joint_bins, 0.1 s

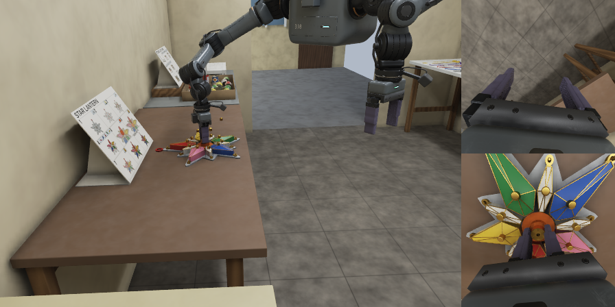R joints 52 39 -75 85 -76 -27 146, 458 -238 49, 0 0 -100, 31 95 0, 27. L joints -5 108 -17 129 -62 1 37, 300 450 244, 0 0 -100, 100 0 0, 94. Torso joints 666. Base. Camera 1136 923 545, -53 -75 -39, -81 58 -4

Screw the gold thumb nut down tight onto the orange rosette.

128 128 128 128 128 128 128 109 128 128 128 128 128 128 128 255 128 128 128 128
